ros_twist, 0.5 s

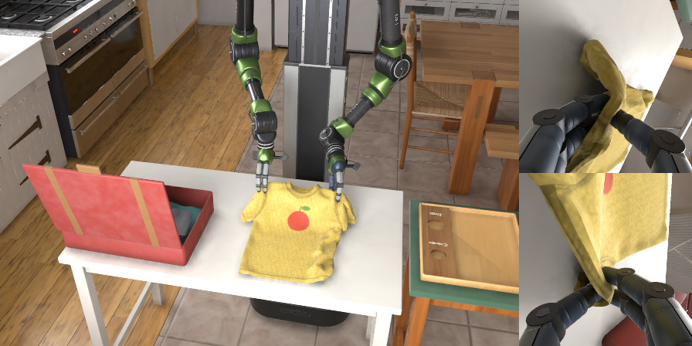R 380 -109 86, 69 6 -72, 72 3 69, 0, tips 0 -4 144, 12 2 147, -12 3 146. L 380 157 86, 68 14 -72, 67 28 69, 0, tips 0 6 145, 12 -3 145, -12 -4 147. Base. Camera 1936 265 1232, -80 -20 -56, -23 97 -1

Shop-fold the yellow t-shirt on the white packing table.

right_twist: {linear: {x: -0.083, y: 0.000, z: -0.066}, angular: {x: -0.01, y: 0.07, z: 0.00}}
right_gripper: {position: 0.000}
right_thumb: {thumb_x: 0.000, thumb_y: 0.000, thumb_z: 0.000}
right_index: {index_x: 0.000, index_y: 0.000, index_z: 0.000}
right_middle: {middle_x: 0.000, middle_y: 0.000, middle_z: 0.000}
left_twist: {linear: {x: -0.084, y: 0.001, z: -0.067}, angular: {x: -0.01, y: 0.09, z: 0.00}}
left_gripper: {position: 0.000}
left_thumb: {thumb_x: 0.000, thumb_y: 0.000, thumb_z: 0.000}
left_index: {index_x: 0.000, index_y: 0.000, index_z: 0.000}
left_middle: {middle_x: 0.000, middle_y: 0.000, middle_z: 0.000}
cmd_vel: {linear: {x: 0.000, y: 0.000}, angular: {z: 0.000}}
